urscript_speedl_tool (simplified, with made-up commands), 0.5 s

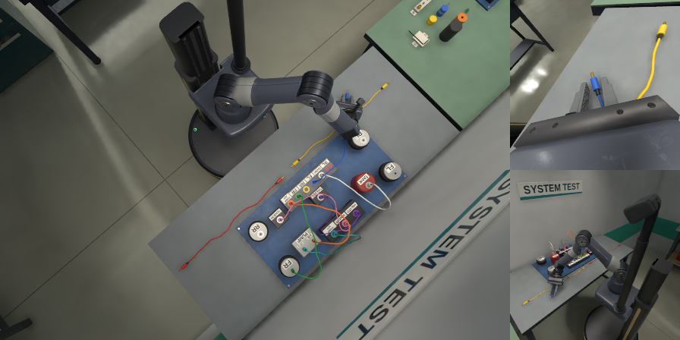R 411 1352 513, 17 57 80, 98 -1 -20, 25. Base. Camera 1370, 0 99 14, 100 0 0

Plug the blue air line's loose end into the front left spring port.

speedl(in_tool([-0.005, -0.001, 0.006, 0.01, 0.01, -0.02]), a=5)
rq_move(254)
set_base([0.000, 0.000, 0.000])
